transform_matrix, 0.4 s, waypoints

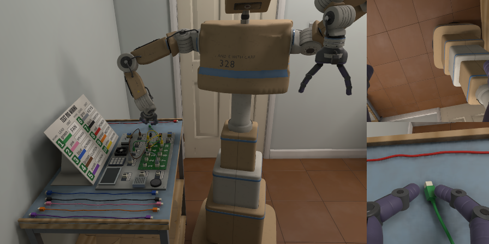R -5 -525 33, -60 -29 -74, -22 95 -19, 16, tips 0 -18 146, 0 15 146. L 360 303 416, 0 0 -100, 0 -100 0, 126, tips 0 75 146, 0 -74 147. Base. Camera 1364 98 772, -86 -26 -45, -27 96 -5
right matrix: -0.765 -0.224 -0.604 -0.005 -0.048 0.955 -0.293 -0.525 0.642 -0.195 -0.741 0.033; gripper: 0.016; thumb: 0.000 -0.018 0.146; index: 0.000 0.015 0.146
left matrix: 1.000 0.000 -0.002 0.360 0.000 -1.000 -0.001 0.303 -0.002 0.001 -1.000 0.416; gripper: 0.126; thumb: 0.000 0.075 0.146; index: 0.000 -0.074 0.147
base: 0.000 0.000 0.000

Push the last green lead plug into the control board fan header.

right matrix: -0.763 -0.201 -0.614 -0.005 -0.032 0.961 -0.275 -0.525 0.645 -0.190 -0.740 0.018; gripper: 0.020; thumb: 0.000 -0.019 0.146; index: 0.000 0.018 0.147
